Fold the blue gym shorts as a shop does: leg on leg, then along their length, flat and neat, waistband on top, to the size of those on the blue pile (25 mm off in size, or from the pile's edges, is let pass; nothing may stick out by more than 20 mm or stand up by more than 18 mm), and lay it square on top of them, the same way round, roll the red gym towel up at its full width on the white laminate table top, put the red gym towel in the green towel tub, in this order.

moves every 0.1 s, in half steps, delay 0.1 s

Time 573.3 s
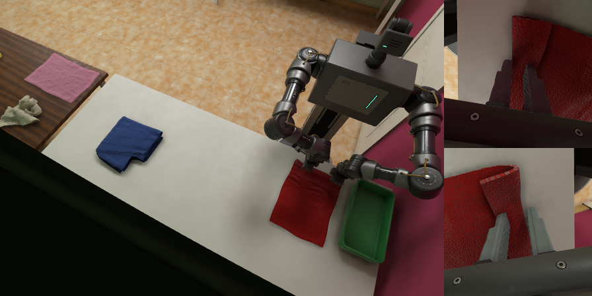C563 R617814384509598518544479587029e559717386 L651814366509598518456520413028e687714323

R504500512500500500510 L504500509500500500510
R505500511 L505500511
R504502509498500501500 L504502509498500501500
R504504507486500507500 L505506506487500506500
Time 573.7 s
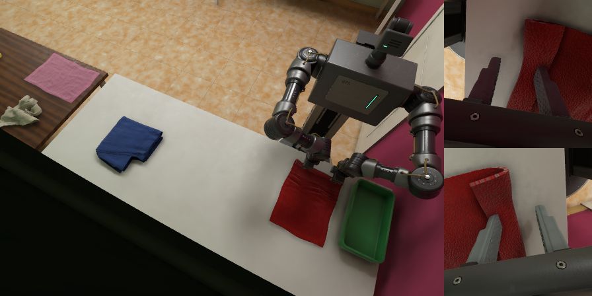C563 R618814386509598518544479587042e559717386 L652814367509598518456520412043e687714323

R501506506474500515500 L504508504475500513500
R500508504471500517500 L504508503470500515500e466500513
R501508502471500514500 L502506504470500515500
R500506500473500513500e549496482 L500506500471500514500
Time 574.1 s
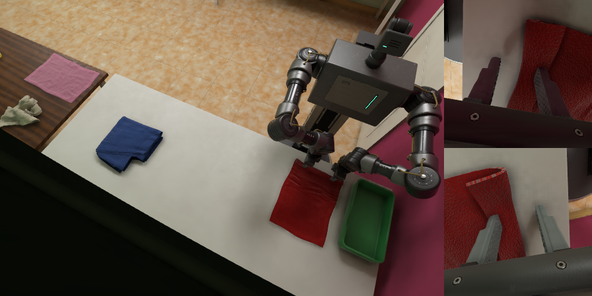C563 R618815387500600502545498589042e565717383 L653815368501600501455502411043e681714325

R500506500475500513500 L500506500475500513500
R500502500482500509500 L500504500484500508500
hold
hold
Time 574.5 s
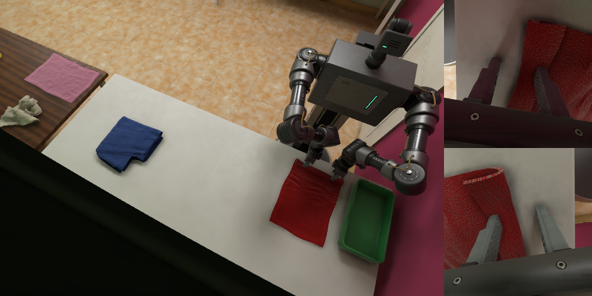C563 R618816387493599487545515588042e573716381 L653816368493599487456485412043e675716328

R499502498
hold
hold
hold
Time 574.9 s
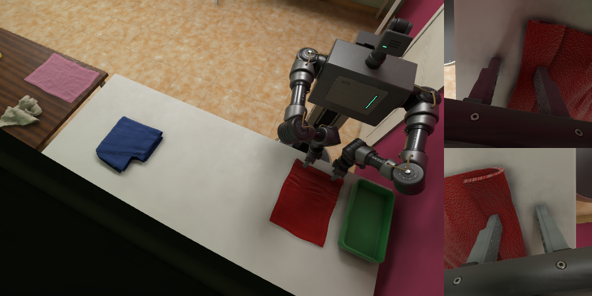C563 R618816387493599487544515588042e573717381 L653816368493599487456485412043e675716328

R499500498500500500494 L499502498500500500494
R498500496500500500488 L498502496500500500488
R497502495 L496502493498500501500
R496502493500500500494 L496502493498500501483
R496502493 L497502495
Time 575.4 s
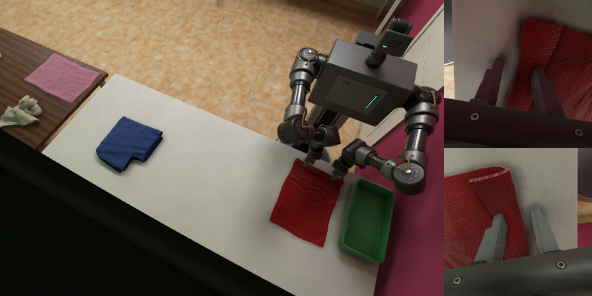C563 R617816386493599487544515588025e572716381 L652816367493599486456484412026e675716328

R497500495498500501494 L498502496500500500494
R497502495 L497502495
R497502495500500500494 L497502495500500500493
R498502496504500498500 L498502496502500499500
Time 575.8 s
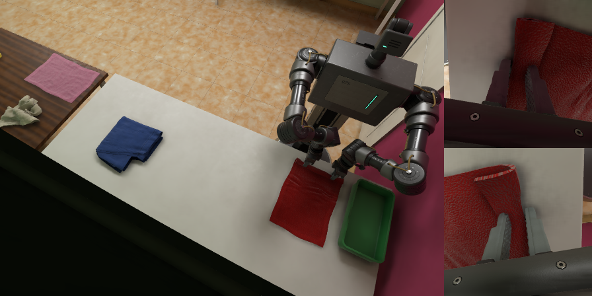C563 R617816385493599486544516588019e572716381 L652816366493599486456484412020e675716327

R500500500504500498493 L500502500504500498493
R500502500504500498500 L500500500505500497500
R500502500505500497496 L500502500505500497496
R500502500505500497500 L500502500505500497500
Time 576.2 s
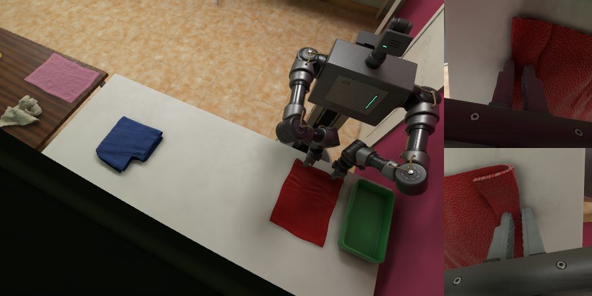C563 R617815385494599488545513588010e570716382 L652815366494599488455487411007e677715326

R499502503505500497495 L501502502505500497495
R499502503507500496500 L501500502507500496500
R500502500509500496500 L501500502509500496500
R500502500507500496500 L500500500507500496500
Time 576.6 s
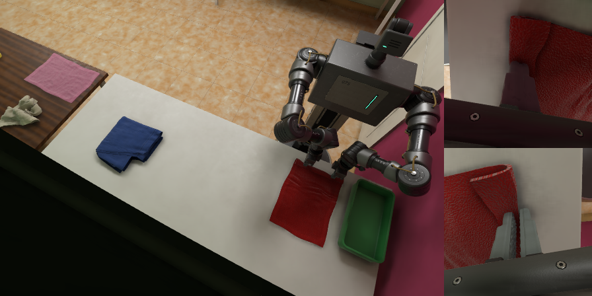C563 R617815385496600492545509589007e568716382 L652815366496600492455491411000e679715326

R498502501505500497500 L500500500505500497500
hold
hold
R501504502
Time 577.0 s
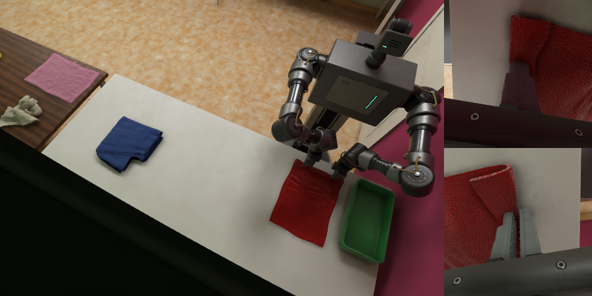C563 R617815385497600495545506589006e566716383 L652815366498600495455494411000e680714325

L500502500
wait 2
L499486498505500497510
L499474498511500495521
L498476496
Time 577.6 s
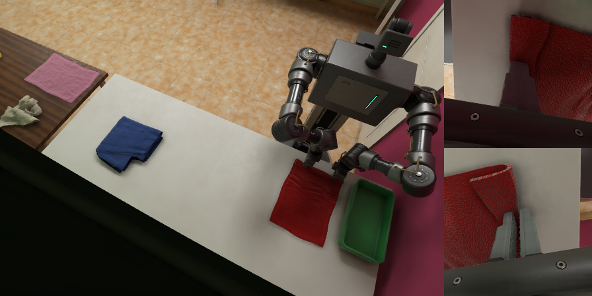C563 R617815385497600495545506589007e566716383 L652813366500600498455498411002e682712324

L499488498504500498532
L499494498
L499496498500500500516
L499496498
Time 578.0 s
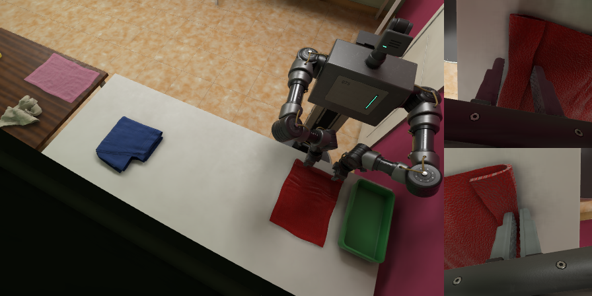C563 R617815385497600495545506589007e566716383 L652811366500600500455500411046e683710324

L499496498
L499496498
hold
hold
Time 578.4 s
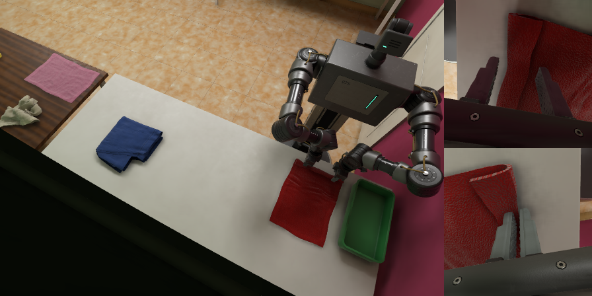C563 R617815385497600495545506589007e566716383 L652810365500600500455500411047e683710324

hold
hold
hold
L498516501498500501500
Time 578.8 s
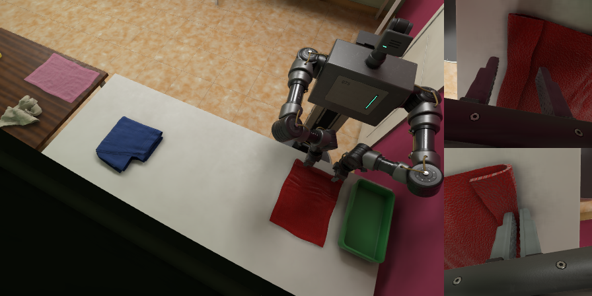C563 R617815385497600495545506589007e566716383 L652810365500600500455500411047e683710324

L500530500
L500528500498500501500
L499516498498500501497
L500510500
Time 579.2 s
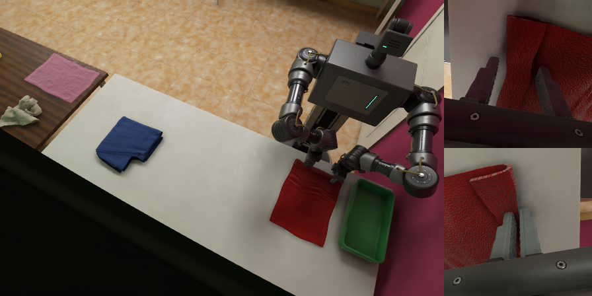C563 R617815385497600495545506589007e566716383 L652815365499600499455498411047e683714324

L500508500
L500506500
hold
hold
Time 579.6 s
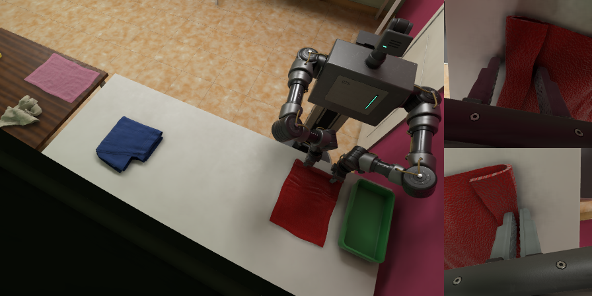C563 R617815385497600495545506589007e566716383 L652816365499600498455498411043e683715324

L500500500500500500494
hold
L501502502500500500490
L501502502500500500490
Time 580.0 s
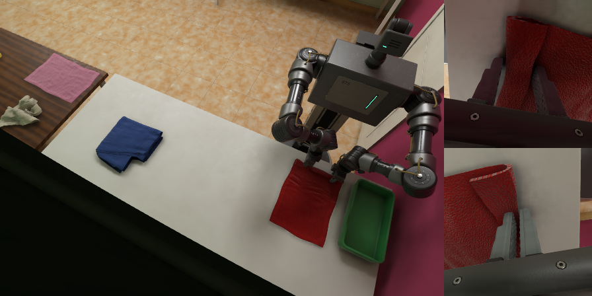C563 R617815385497600495545506589007e566716383 L652816365499600498455498411028e683715324

hold
hold
L500502500502500499497
hold
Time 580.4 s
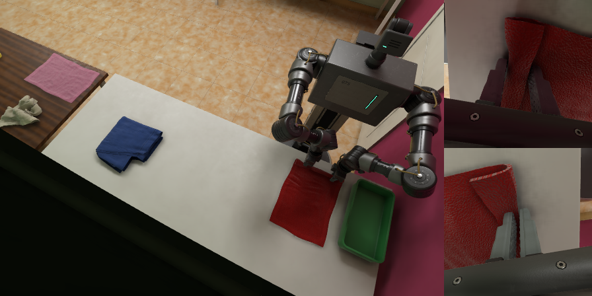C563 R617815385497600495545506589007e566716383 L652816365499600498455498411025e683715324

L501502502
hold
L501502502500500500494
hold
hold
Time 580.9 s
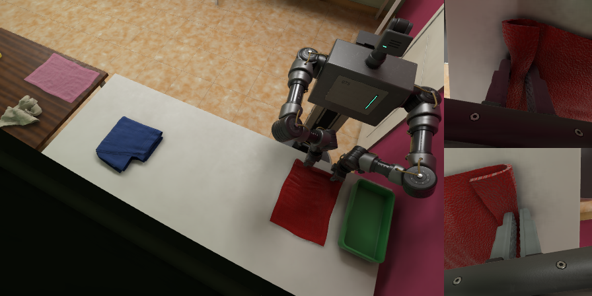C563 R617815385497600495545506589007e566716383 L652816366499600498455498411020e683715324

hold
L501502502502500499496
hold
hold
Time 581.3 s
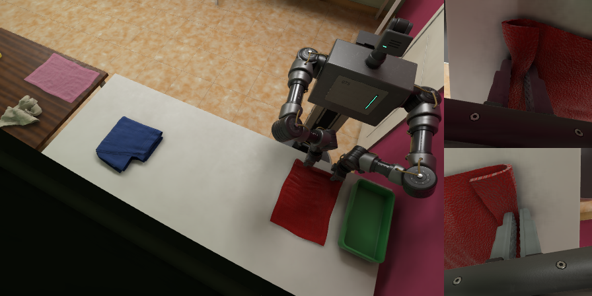C563 R617815385497600495545506589007e566716383 L652816366499600498455498411018e683715324

hold
L501502502500500500493
hold
hold
hold
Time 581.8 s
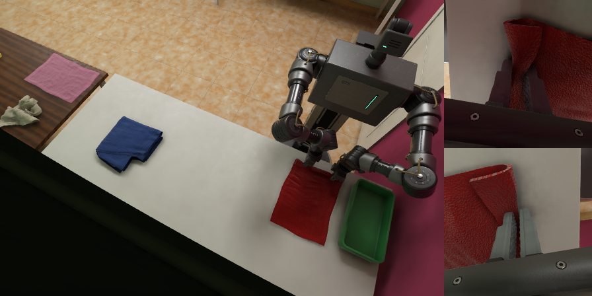C563 R617815385497600495545506589007e566716383 L652816366499600498455498411016e683715324

L501502502502500499492
L501502502502500499492
L501502502499500498494
L501502502499500498494
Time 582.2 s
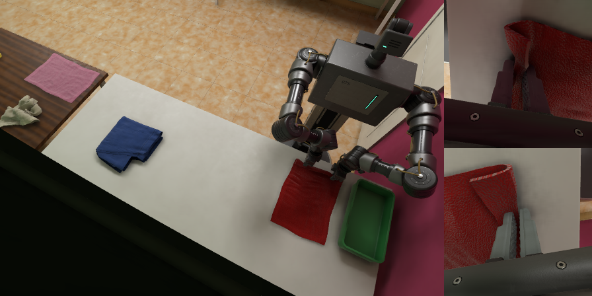C563 R617815385497600495545506589007e566716383 L652816366499600498456498410013e683715324

L501502502500502500494
hold
hold
hold
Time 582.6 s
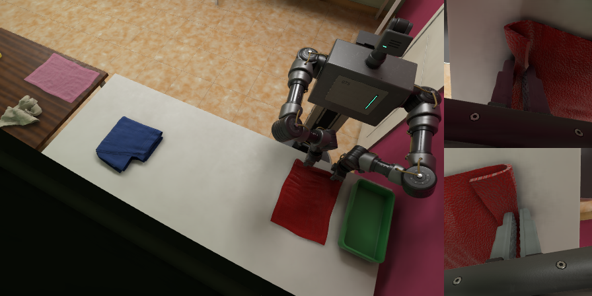C563 R617815385497600495545506589007e566716383 L652816366499600498455498411010e683715324

L500502500502500499495
L500502500502500499495
hold
hold
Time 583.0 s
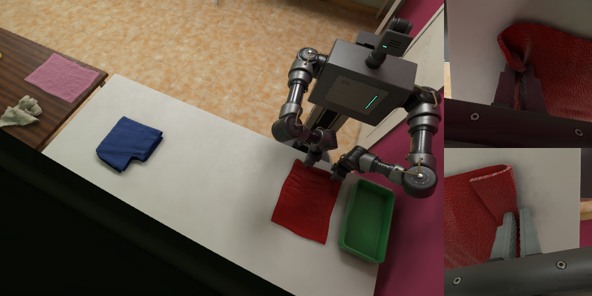C563 R617815385497600495545506589007e566716383 L652816366499600499455498411009e683715324

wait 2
R497496499514500493500 L503498501510500493500
R496486497527500487500 L503492501521500487500e517488494
R497480495534500483500 L500490500529500486500e521484492
R497480495534500483500 L500488500530500485500e517490494
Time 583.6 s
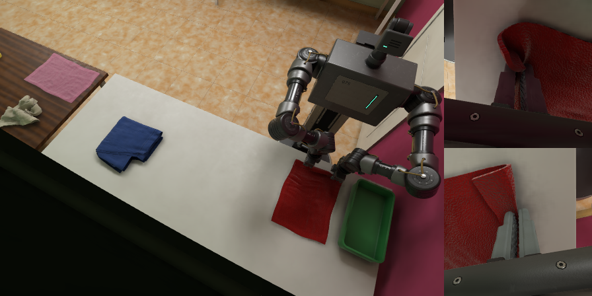C563 R617812385504599509545490589004e561715385 L652815366505599510456512411008e686714323

R496480491536500482500 L500488500532500484500
R496478487536500482500 L499486498534500483500
R494484487536500482490 L498490496536500482500
R494484487532500484500 L497488495532500484500
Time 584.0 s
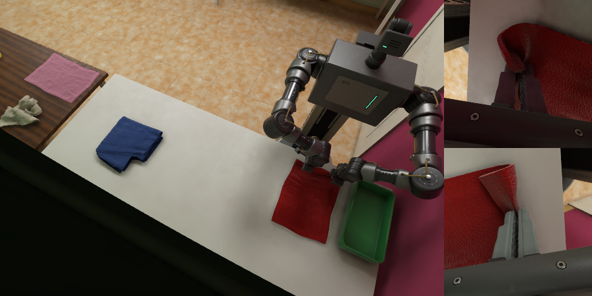C563 R616809383515594531542466584004e557714386 L652812366516594530458534416008e688713323

R496490491521500489500 L498492496522500491500
hold
L501500502502500499500
R501500502500500500500
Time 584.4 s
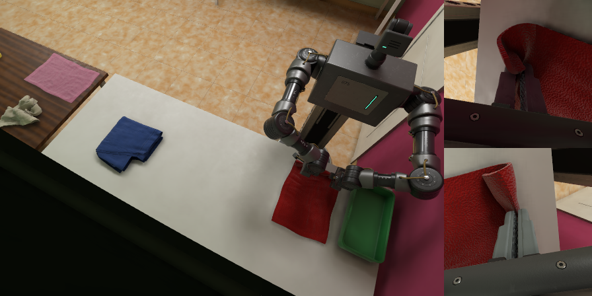C563 R615807381521588542540453579003e558715386 L651811365521588542460547421008e687715323

hold
R498500501 L500500500
hold
hold
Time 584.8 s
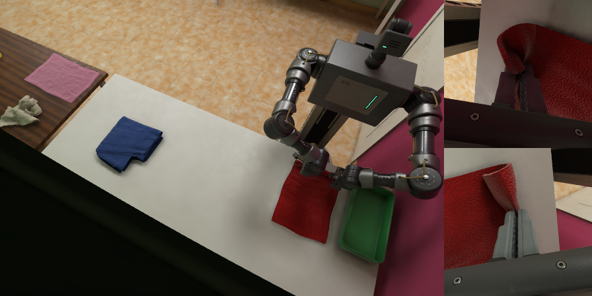C563 R615807381521588542540453579003e558715386 L651811365521588542460547421008e687715323

hold
L498508496489500505510
L496514493480500510511
L496512493482500509500
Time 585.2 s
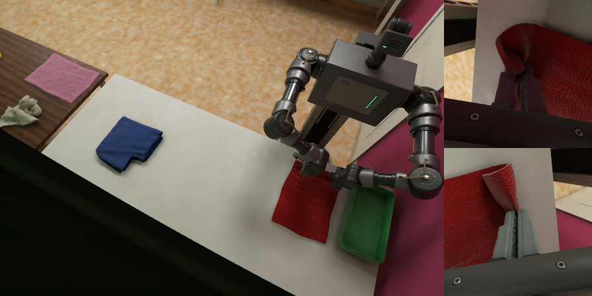C563 R615807381521588542540453579003e558715386 L651813364518592536459540418015e687715323

L498506496487500506512
L499502498489500505500
L499502498491500504509
L499502498491500504500
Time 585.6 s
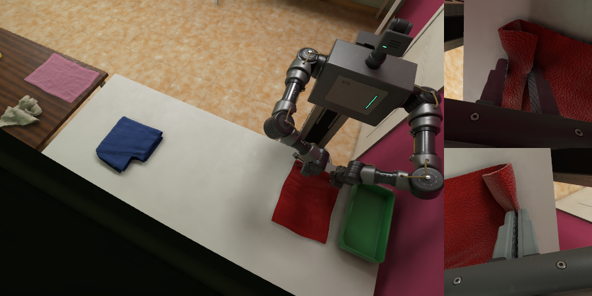C563 R615807381521588542540453579003e558715386 L651813364514595528458532415036e688714323

L500502500491500504500
L500502500
hold
hold
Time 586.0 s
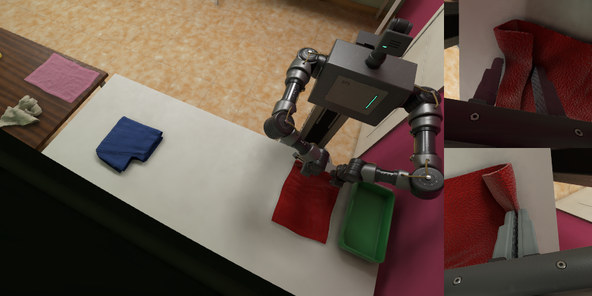C563 R615807381521588542540453579003e558715386 L651814364512596525457527414036e688714322

hold
L501498502486500507500
L502496504471500514504e490486503
L502494504466500517500
L502494504466500517500
